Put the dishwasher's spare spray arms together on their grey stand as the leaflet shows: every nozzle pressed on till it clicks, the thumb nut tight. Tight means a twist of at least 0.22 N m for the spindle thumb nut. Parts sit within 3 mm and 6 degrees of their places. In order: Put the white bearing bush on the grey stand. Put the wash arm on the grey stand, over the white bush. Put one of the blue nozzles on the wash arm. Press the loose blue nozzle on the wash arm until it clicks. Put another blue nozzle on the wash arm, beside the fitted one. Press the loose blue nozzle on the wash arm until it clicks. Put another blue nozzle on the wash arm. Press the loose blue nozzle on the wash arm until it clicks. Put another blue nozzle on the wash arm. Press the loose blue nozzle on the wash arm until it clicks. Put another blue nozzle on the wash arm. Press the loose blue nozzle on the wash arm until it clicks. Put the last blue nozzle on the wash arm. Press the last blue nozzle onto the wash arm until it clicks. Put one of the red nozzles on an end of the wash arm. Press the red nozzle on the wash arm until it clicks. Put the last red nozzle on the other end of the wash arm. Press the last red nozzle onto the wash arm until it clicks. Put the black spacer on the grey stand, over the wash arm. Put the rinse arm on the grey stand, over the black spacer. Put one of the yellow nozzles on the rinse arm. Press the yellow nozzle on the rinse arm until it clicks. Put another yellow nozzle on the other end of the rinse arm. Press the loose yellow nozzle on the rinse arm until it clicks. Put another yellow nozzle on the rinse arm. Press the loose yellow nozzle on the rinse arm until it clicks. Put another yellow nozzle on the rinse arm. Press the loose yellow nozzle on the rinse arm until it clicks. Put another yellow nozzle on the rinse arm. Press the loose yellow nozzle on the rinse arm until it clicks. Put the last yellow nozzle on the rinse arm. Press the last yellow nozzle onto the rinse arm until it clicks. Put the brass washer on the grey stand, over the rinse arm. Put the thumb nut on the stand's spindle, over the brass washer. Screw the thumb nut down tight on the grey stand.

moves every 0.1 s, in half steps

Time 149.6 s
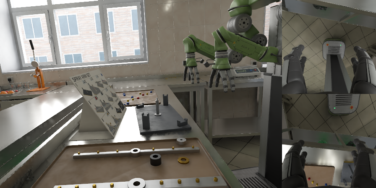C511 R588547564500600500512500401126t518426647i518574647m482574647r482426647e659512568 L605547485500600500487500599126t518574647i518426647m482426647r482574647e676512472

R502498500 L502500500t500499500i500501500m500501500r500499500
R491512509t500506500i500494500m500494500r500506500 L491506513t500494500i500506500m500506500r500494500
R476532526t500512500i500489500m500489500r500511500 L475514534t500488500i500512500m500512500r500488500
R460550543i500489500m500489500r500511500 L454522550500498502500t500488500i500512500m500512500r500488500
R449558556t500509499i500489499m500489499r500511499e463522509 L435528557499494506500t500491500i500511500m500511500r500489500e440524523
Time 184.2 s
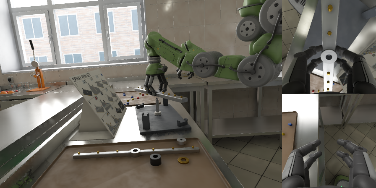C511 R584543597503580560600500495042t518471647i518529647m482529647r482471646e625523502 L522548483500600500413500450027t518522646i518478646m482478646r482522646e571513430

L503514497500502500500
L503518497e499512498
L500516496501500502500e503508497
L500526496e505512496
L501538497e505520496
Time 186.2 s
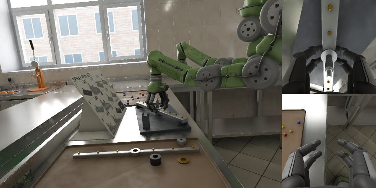C511 R571544599498580560600500505042t518471647i518529647m482529647r482471646e620522505 L523570483500600500413500451031t519524646i518476646m482476646r482524646e573526427

R401514515503468501500 L502470499t500502500i500499500m500499500r500501500
R401518515503466501500 L500444500t500502500i500498500m500498500r500502500
R401520515501466502500 L492434507t500509500i500491500m500491500r500509500
R401520515501468502500 L477442519t500510500i500489500m500488500r500511500
R402524517501470502500 L448470532499494498500t500509500
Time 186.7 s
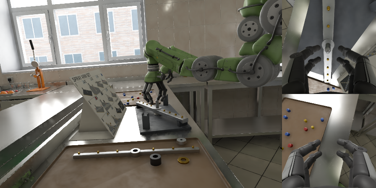C511 R543550604481580557594499533042t518471647i518529647m482529647r482471646e608521514 L519556487500600500413500451049t519533646i518468646m482468646r482532647e570517431

R400528518501470502500 L423496533500488500500
R399532514501474504500 L415504495501480502500
R402532511501478504500 L420500451501472502500
R408528504501482504500 L437494417503468501500
R416524499501486504500 L455488402503468501500
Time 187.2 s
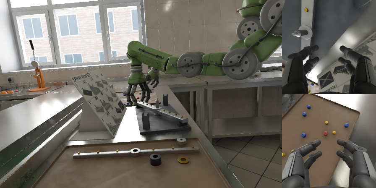C511 R516560608470580551586500552042t518471647i518529647m482529647r482471646e594515523 L498557478500600500427500432055t519536646i518465646m482464646r482535646e557512432

R433524497501490502500e453484522 L467490395501468502500e492506445
R450520497 L474490395500468500500e497502446
R473512497 L480490394498468501500e498508448
Re493498503 L482490394498470501500e500502449
R501498497 L487488392499468498500
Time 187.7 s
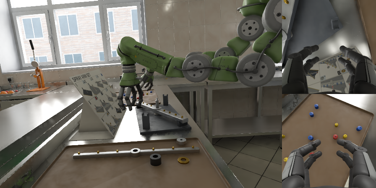C511 R506563608468580550584500554042t518471647i518529647m482529647r482471646e586512526 L491554450499600501450500413055t519536646i518465646m482464646r482535646e557514416

L489488389499466498500
L491490390497468499500
L492488392497466499500
L494488391499466498500
L496490391499466498500
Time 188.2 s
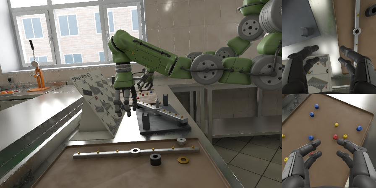C511 R506564608467580550584500554042t518471647i518529647m482529647r482471646e586512526 L488551421500600501480501402055t519536646i518465646m482464646r482535646e559514402

L498490392497464499500
L500488391498464501500
L503488392500464500500
L503488394499464498500
L504490396499462498500
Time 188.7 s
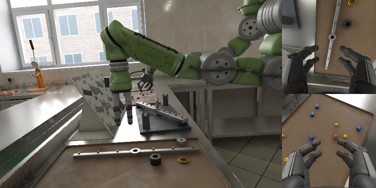C511 R506563608467580551584500554042t518471647i518529647m482529647r482471646e586512526 L488548392500600501515501401055t519536646i518465646m482464646r482535646e560513389

L504490396498462501500
L507490397498464501500
L508488401497464499500
L509488405499464498500
L510490407500464500500
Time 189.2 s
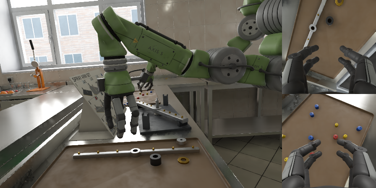C511 R506563608467580551584500554042t518471647i518529647m482529647r482471646e586512526 L489545364500600501548500412055t519536646i518465646m482464646r482535646e560510378

L512492406498464501500
L515490407498464501500
L516490411500462500500
L517492413500462500500
L519494414498464501500
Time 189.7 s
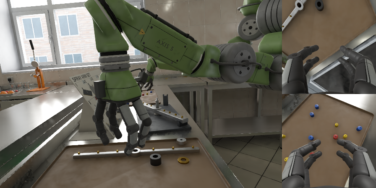C511 R506563608467580551584500554042t518471647i518529647m482529647r482471646e586512526 L493543339500600501576500435055t519536646i518465646m482464646r482535646e560508367

L522494415498464501500
L525492418498464501500
L528494421498464501500
L533496424500464500500
L539496428500464500500
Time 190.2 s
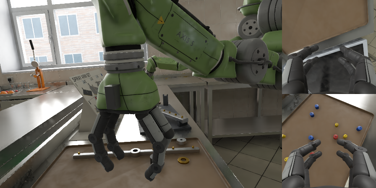C511 R506563608467580551584500554042t518471647i518529647m482529647r482471646e586512526 L500542317500600501593500464055t519536646i518465646m482464646r482535646e561507356

L549500437498464501500
L558504449498466501500
L561508475500476500500
L554508497500488500500
L532504505
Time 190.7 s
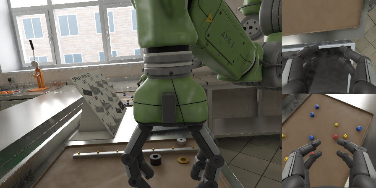C511 R506563607467580551584500554042t518471647i518529647m482529647r482471646e586512526 L514544309499600500599501486055t519536646i518465646m482464646r482535646e570509354

L512500504499498498500
hold
L500500500
hold
hold
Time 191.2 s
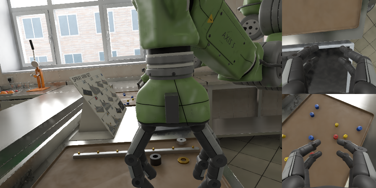C511 R506563607467580551584500554042t518471647i518529647m482529647r482471646e586512526 L514544309500600500599500487055t519536646i518465646m482464646r482535646e570509354

R504498500 L503498503
R505500502 L503500503
L503500503
hold
hold
R502498499
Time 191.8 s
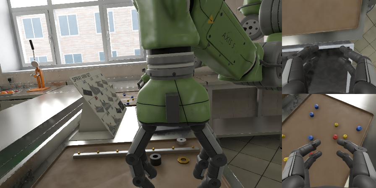C511 R506564608467580551584500554042t518471647i518529647m482529647r482471646e586512526 L515544310500600500599500486055t519536646i518465646m482464646r482535646e571510354

B500498501
B501491504
B503481508
B505471513
B507463517
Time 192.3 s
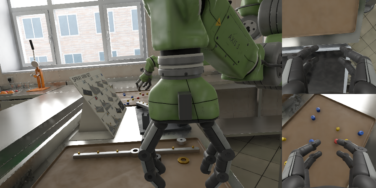C511 R502563612466580550582500557042t518471647i518529647m482529647r482471646e585512533 L520545314500600501599500489055t519536646i518465646m482464646r482535646e574509360

B508455520
B509448523
B511442526
B512438528
B512436529
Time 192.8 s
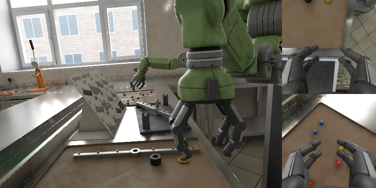C511 R489563629461580546577500564042t518471647i518529647m482529647r482471646e579512556 L534544334500600500600500499055t519536646i518465646m482464646r482535646e583509383

B512435530
B512435529
B511437528
B510441527
B510446525
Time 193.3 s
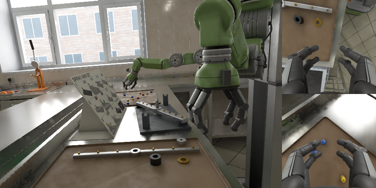C511 R472564647457580541569500572042t518471647i518529647m482529647r482471646e569512583 L549544358500600500600500510055t519536646i518465646m482464646r482535646e592510412

B509452522
B507459518
B505469514
B504478510
R504492494502500502500 B502487506
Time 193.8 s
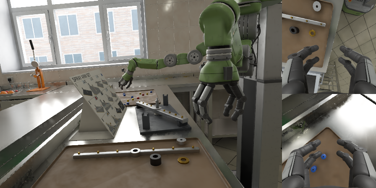C511 R462564655454580539565500576042t518471647i518529647m482529647r482471646e562512598 L555544371500600500599500515055t519536646i518465646m482464646r482535646e596510429

hold
hold
hold
hold
hold
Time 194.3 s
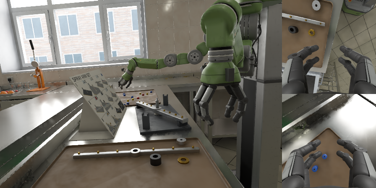C511 R462563654454579540565500576042t518471647i518529647m482529647r482471646e562512599 L556545371500600500599500516055t519536646i518465646m482464646r482535646e596510430

hold
hold
hold
hold
R495508490500498500500t500497500i500503500m500503500r500497500
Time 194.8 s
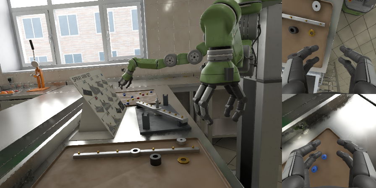C511 R462563654454579540565500576042t518471647i518529647m482529647r482471646e562512599 L556544371500600500599500516055t519536646i518465646m482464646r482535646e596509430

R487518485500496500500
R491514489
hold
hold
hold
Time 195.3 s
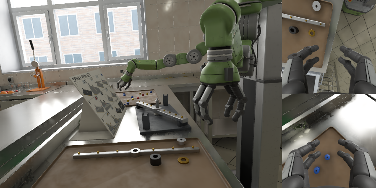C511 R460566652453579539564500577047t518468647i518532647m482532647r482468646e561512598 L555544371500600500599500516055t519536646i518465646m482464646r482535646e596509430

R509510485t500503500i500497500m500497500r500503500
R512522475t500505500i500495500m500495500r500505500
R511524481i500495500m500495500
R506518494t500505500i500494500m500494500r500505500
R502518500t500505500i500494500m500494500r500505500
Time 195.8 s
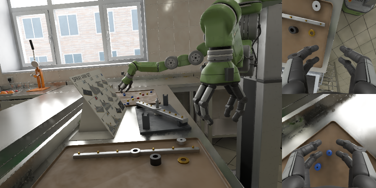C511 R461571648453579539564500577036t518474647i518526647m482526647r482474646e563517596 L556544371500600500599500516055t519536646i518465646m482464646r482535646e596509430

R502520500t500505500i500495500m500495500r500505500
R502514500t500505500i500494500m500494500r500505500
R502508500t500505500i500494500m500494500r500505500
Rt500505500i500494500m500494500r500505500
Rt500505500i500494500m500494500r500505500
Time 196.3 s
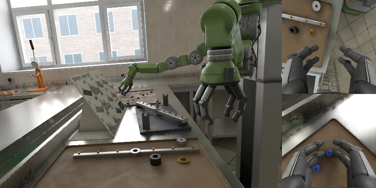C511 R461574648453579539564500577019t518482646i518518647m482518647r482481646e563517596 L556544371500600500599500516055t519536646i518465646m482464646r482535646e596509430

Rt500505500i500494500m500494500r500505500
Rt500505500i500494500m500494500r500505500
Rt500505500i500494500m500499500r500501500
Rt500505500i500494500r500500499
Rt500505500i500494499r500500499
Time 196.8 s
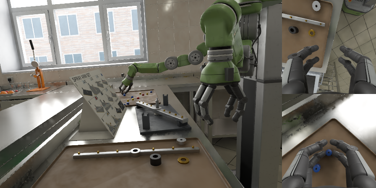C511 R461574648453579539564500577004t518490646i518509647m482515647r482483647e563517596 L556544371500600500599500516055t519536646i518465646m482464646r482535646e596510430

Rt500505500i500494499
Rt500505500
Rt500501500i500498500m500497499r500502500
R504496500t500504498i500493497m500491497r500507498
R508474493t500502498i500495497m500493497r500505498
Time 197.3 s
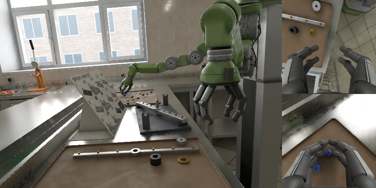C511 R462573648453580539564500577000t518493647i518506647m482514647r482483647e563517596 L555544371500600500599500516055t519536646i518465646m482464646r482535646e596510430

R511450485m500494498
R522438463
R530436438r500505499
R537442421
R537452413
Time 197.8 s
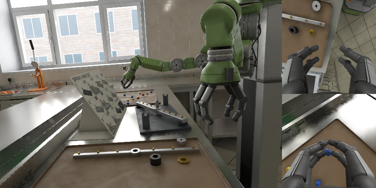C511 R467559635453579539563500577000t518493646i518506646m482513646r482482646e570521589 L556544371500600500599500516055t519536646i518465646m482464646r482535646e596509430

R536464407
R536472403498500498500
R536478401
R534480402
R536486399500498498500
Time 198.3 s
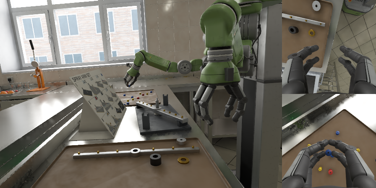C511 R478551606452579538563500578000t518493646i518506646m482513646r482483647e580525576 L556544371500600500599500516055t519536646i518465646m482464646r482535646e596509430

R536490399
R534494400
R534496400
R533498398
R533500398
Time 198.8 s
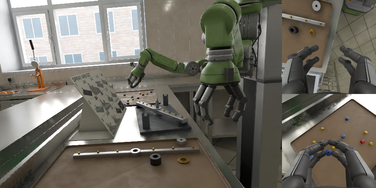C511 R487550578452579538562500578000t518493646i518506646m482513646r482483647e587527566 L556544371500600500599500516055t519536646i518465646m482464646r482535646e596509430

R533502398
R533504398
R534506400498498500500t500502499i500497499
R534508402
R534508400
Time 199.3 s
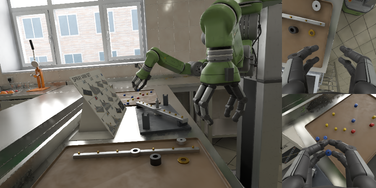C511 R495551550452579537562500579000t518493646i518506646m482513646r482483647e592528557 L556544371500600500599500516055t519536646i518465646m482464646r482535646e596509430

R532510400
R532512400500498498500
R534512402e501488460
R532512408e499488460
R531512414e498490462
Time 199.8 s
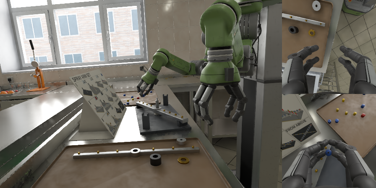C511 R504555523452579538561500579000t518493646i518506646m482513646r482483647e593526546 L556545371500600500599500516055t519536646i518465646m482464646r482535646e596509430

R526510430e500494466
R521508447e500496474
R512504473e499498486
R506500494e500498496
Re500498500
